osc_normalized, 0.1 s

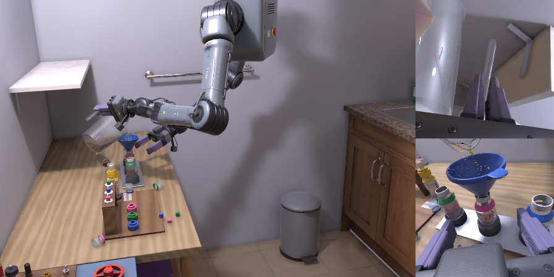R 453 71 106, 51 80 -31, 85 -53 0, 94. L 539 252 317, 99 -4 -11, 11 41 90, 9. Base. Camera -384 1643 717, 31 -90 -31, -95 -31 -3

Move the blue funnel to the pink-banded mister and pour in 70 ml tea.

[0.000, 0.000, 0.000, 0.000, 0.000, 0.000, -1.00, 0.000, 0.000, 0.000, 0.000, 0.000, 0.000, 1.00, 0.000, 0.000, 0.000]
